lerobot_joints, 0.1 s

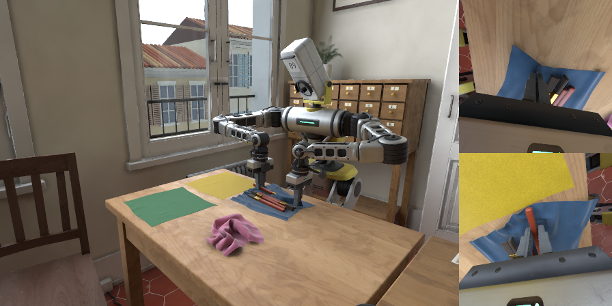R joints 85 31 -95 117 82 -84 8, 352 -71 765, 0 2 -100, -98 20 0, 13. L joints 82 43 -93 117 81 -83 -15, 373 132 756, 0 -4 -100, 100 1 0, 2. Torso joints 275. Base. Camera 1269 690 1210, -67 -70 -24, -72 69 -1
{"right_j1.pos": 84.6, "right_j2.pos": 31.3, "right_j3.pos": -95.4, "right_j4.pos": 116.9, "right_j5.pos": 82.2, "right_j6.pos": -83.5, "right_j7.pos": 7.7, "right_grip.pos": 12, "left_j1.pos": 81.7, "left_j2.pos": 43.0, "left_j3.pos": -93.4, "left_j4.pos": 117.3, "left_j5.pos": 80.8, "left_j6.pos": -82.7, "left_j7.pos": -14.7, "left_grip.pos": 2, "t1.pos": 275.2, "forward.pos": 0.0, "left.pos": 0.0, "turn_left.pos": 0.0}

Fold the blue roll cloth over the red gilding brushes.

{"right_j1.pos": 84.9, "right_j2.pos": 32.7, "right_j3.pos": -95.7, "right_j4.pos": 117.7, "right_j5.pos": 82.1, "right_j6.pos": -84.5, "right_j7.pos": 7.5, "right_grip.pos": 0, "left_j1.pos": 81.8, "left_j2.pos": 43.5, "left_j3.pos": -93.7, "left_j4.pos": 117.3, "left_j5.pos": 80.7, "left_j6.pos": -83.5, "left_j7.pos": -14.9, "left_grip.pos": 0, "t1.pos": 275.2, "forward.pos": 0.2, "left.pos": 0.0, "turn_left.pos": 0.0}
